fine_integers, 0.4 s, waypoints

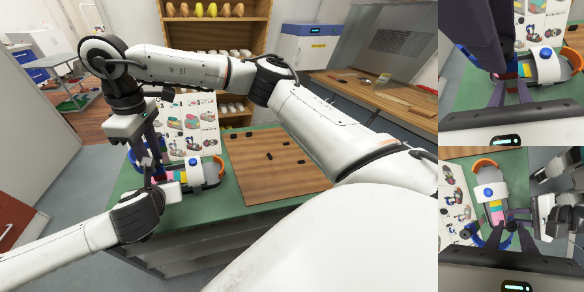R 472 -55 214, 0 0 -100, -77 63 0, 40. L 477 -58 94, 67 -25 -70, -34 -94 0, 27. Base. Head -35 42. Camera 139 -48 524, 61 -42 -67, -57 -82 0
47245,-5527,21443,-13435,28362,11,4013,47718,-5762,9387,27318,-4836,11560,2730,0,0,0,-6061,7300

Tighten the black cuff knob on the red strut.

47241,-5537,21444,-13388,28387,11,13,47681,-5758,9389,27332,-4817,11545,0,-11,-1,2,-6032,7303
